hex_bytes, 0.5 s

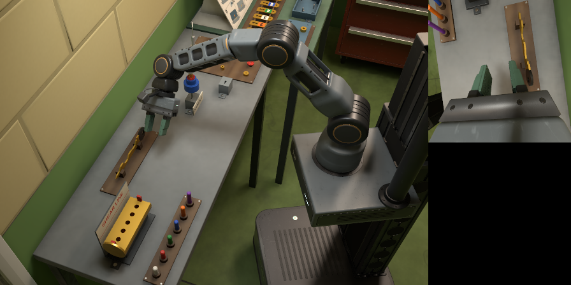R -185 1026 919, -24 74 -62, -94 -1 35, 36. Base. Camera 1128, -1 76 64, 100 1 0

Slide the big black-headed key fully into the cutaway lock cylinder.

5ECAF09367F86AD812CA1800800800
